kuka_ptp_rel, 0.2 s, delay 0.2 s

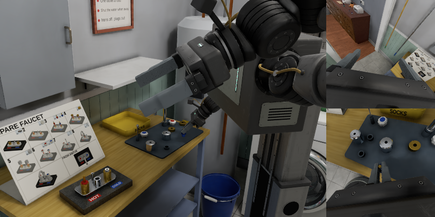R joints -40 72 -72 121 75 -23 -128, 126 -485 78, 63 -17 -76, -25 -97 1, 8. L joints 19 108 21 141 -62 -7 -31, 448 419 607, 87 -7 -48, -6 -100 4, 110. Torso joints 840. Base. Camera 509 860 758, -18 -91 -37, -98 19 2

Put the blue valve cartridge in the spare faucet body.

R: PTP_REL {A1 4.88, A2 -1.67, A3 2.09, A4 3.56, A5 -4.81, A6 -5.18, A7 -5.73}
R: GRIP(0.4)
